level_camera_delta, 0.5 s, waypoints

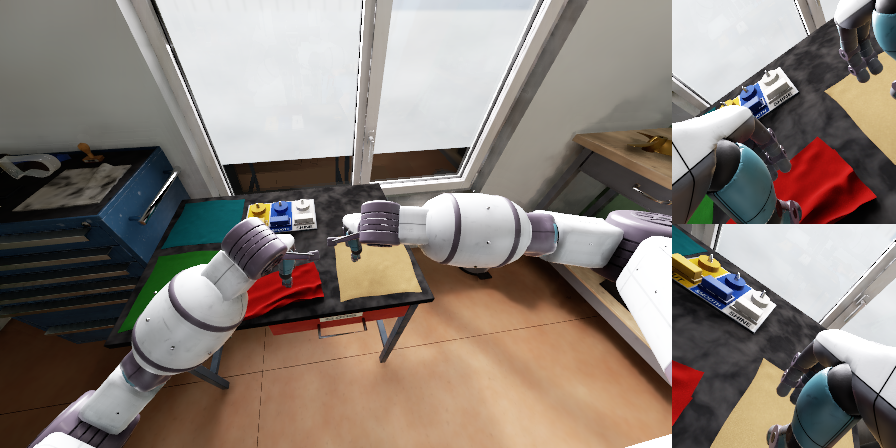R 51 538 429, 0 100 1, -15 -1 99, 38, tips 21 29 153, 30 87 155, 6 87 155. L -132 536 343, 1 100 -9, 14 -9 -99, 38, tips 22 -29 153, 30 -87 155, 6 -87 155. Base. Head -10 45. Camera 1427, 0 71 71, 100 0 0

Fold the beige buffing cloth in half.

R660521519499500500501t500501500i500500500m500500500 L652523572510500501499t500499500i500500500 B500500500 E501500
